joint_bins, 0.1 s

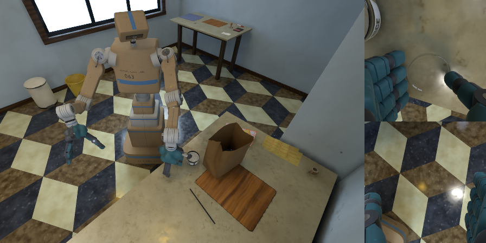R joints 36 26 97 38 -99 84, 647 -252 47, 39 24 -89, 42 -90 -6, 156, tips 0 -96 181, 43 93 184, 14 93 184, -14 93 184, -43 93 184. L joints 69 20 36 -160 97 -15, 743 270 29, 6 -2 -100, 95 -31 7, 67, tips 0 48 180, 43 -44 183, 14 -44 183, -14 -44 183, -43 -44 183. Torso joints 378. Camera 1305 305 972, -71 3 -71, 1 100 3

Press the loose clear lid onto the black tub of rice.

128 128 128 128 128 128 255 128 128 128 128 128 128 128 128 128 128 128 128 128 128 128 128 128 128 128 128 128 80 128 127 127 128 129 128 128 129 128 128 129 128 128 129 128 128
